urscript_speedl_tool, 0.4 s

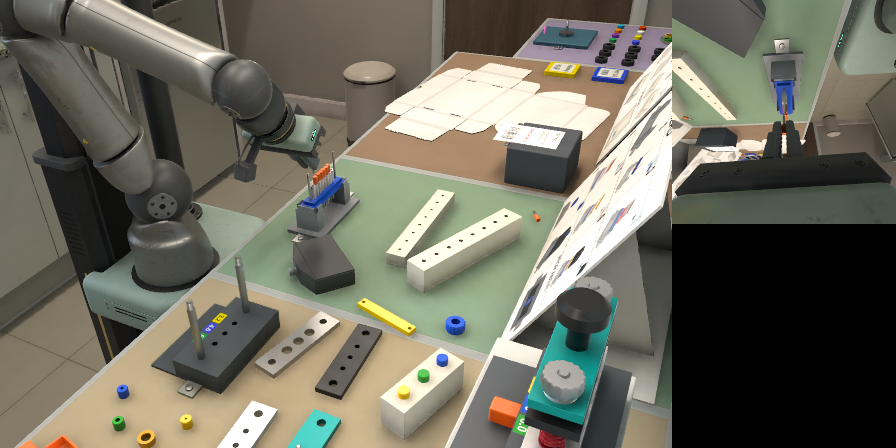R -72 492 966, 31 77 55, -89 3 46, 6. Camera 623, -3 54 84, 100 6 0

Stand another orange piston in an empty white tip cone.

speedl(in_tool([0.032, 0.005, 0.025, -0.02, -0.08, 0.06]), a=5)
rq_move(255)
